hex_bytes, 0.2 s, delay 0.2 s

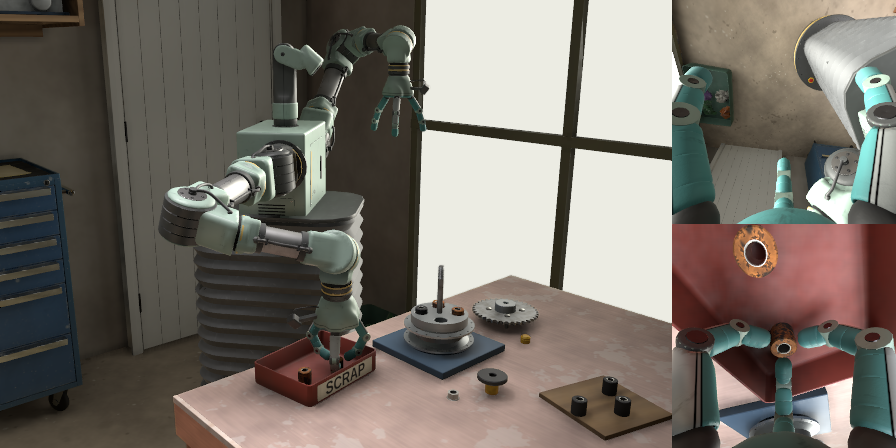R 2 613 1225, 1 99 10, 8 -10 99, 30, tips 0 -23 133, 20 12 133, -20 11 132. L 176 238 1947, 0 100 0, -17 0 -99, 142, tips 0 82 147, 71 -41 147, -71 -41 147. Base. Camera 636, 0 26 97, 100 0 0

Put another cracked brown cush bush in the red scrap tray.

7C483B6CF8018186FBC2A800800800800800800800800800800800800800800800000800800800800800800800800800800800800
